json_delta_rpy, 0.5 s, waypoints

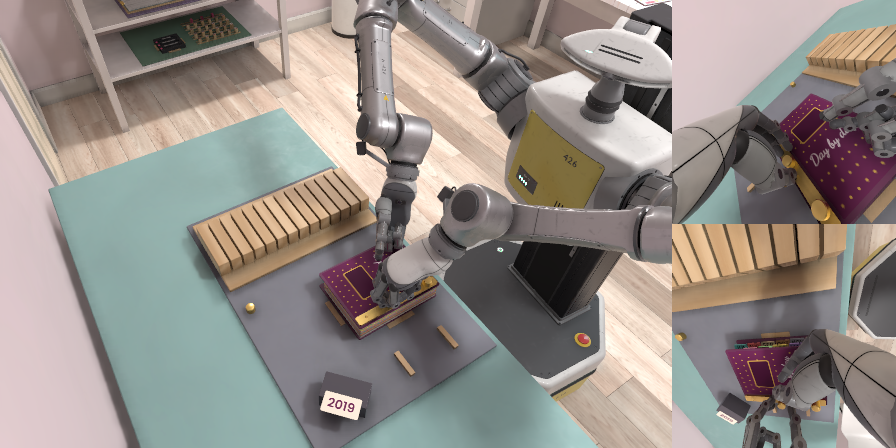R 578 29 85, 62 76 -18, -12 -14 -98, 0, tips 17 39 134, 17 63 135, 7 47 80, -11 43 71. L 592 122 70, -1 -1 -100, -99 13 1, 26, tips 15 -30 134, 26 -71 135, 7 -72 135, -11 -43 71. Base. Camera 935 540 853, -30 -59 -75, -89 45 1

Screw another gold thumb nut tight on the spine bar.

{"right": {"position": {"x": 0.5, "y": -1.2, "z": -2.7}, "rotation": {"roll": 0.4, "pitch": -0.4, "yaw": 0.0}, "grip": 0.01, "thumb": {"thumb_x": -0.3, "thumb_y": -0.2, "thumb_z": 0.0}, "index": {"index_x": -0.1, "index_y": 0.1, "index_z": 0.0}, "middle": {"middle_x": -0.1, "middle_y": 2.9, "middle_z": 2.2}, "ring": {"ring_x": 0.0, "ring_y": 0.0, "ring_z": -0.3}}, "left": {"position": {"x": 1.4, "y": 1.3, "z": -0.9}, "rotation": {"roll": 0.5, "pitch": -0.5, "yaw": 63.2}, "thumb": {"thumb_x": -0.5, "thumb_y": -0.2, "thumb_z": 0.0}, "index": {"index_x": 0.0, "index_y": 0.8, "index_z": 0.0}, "middle": {"middle_x": 0.0, "middle_y": -0.1, "middle_z": 0.0}, "ring": {"ring_x": 0.0, "ring_y": -0.4, "ring_z": -0.5}}, "base": {"forward": 0.1, "left": -0.1, "turn_left": 0.0}}
